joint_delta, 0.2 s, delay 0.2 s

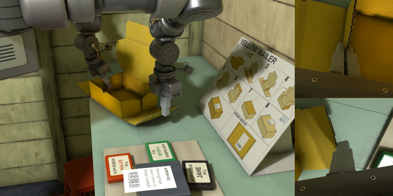R joints 92 28 -119 103 -62 -7 -15, 497 -227 71, 4 -1 -100, -4 -100 1, 0. L joints 88 17 -125 108 -54 -35 -5, 507 145 38, 37 -2 -93, -4 -100 0, 3. Torso joints 763. Base. Camera -113 -911 571, 55 71 -44, 78 -62 -1

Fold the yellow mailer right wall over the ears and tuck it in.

R543452506606477373645540 L501495501498494503506497
